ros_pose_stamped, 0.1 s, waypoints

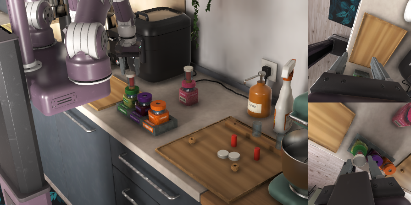R 408 146 184, 1 0 -100, 69 -72 1, 49. L 323 380 179, -1 -1 -100, 99 16 -1, 69. Base. Camera -495 -1311 914, 51 73 -46, 81 -59 -5
right_pose: {position: {x: 0.4084, y: 0.1458, z: 0.1844}, orientation: {x: 0.928, y: 0.372, z: 0.006, w: 0.002}}
right_gripper: {position: 0.0487}
left_pose: {position: {x: 0.3231, y: 0.3804, z: 0.1793}, orientation: {x: -0.648, y: -0.762, z: 0.007, w: 0.002}}
left_gripper: {position: 0.0691}
base: {forward: 0.0000, left: 0.0000, turn_left: 0.000}

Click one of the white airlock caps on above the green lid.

right_pose: {position: {x: 0.4082, y: 0.1464, z: 0.1924}, orientation: {x: 0.928, y: 0.372, z: 0.007, w: 0.002}}
left_pose: {position: {x: 0.3232, y: 0.3804, z: 0.1790}, orientation: {x: -0.648, y: -0.762, z: 0.007, w: 0.002}}
base: {forward: 0.0001, left: 0.0001, turn_left: 0.000}
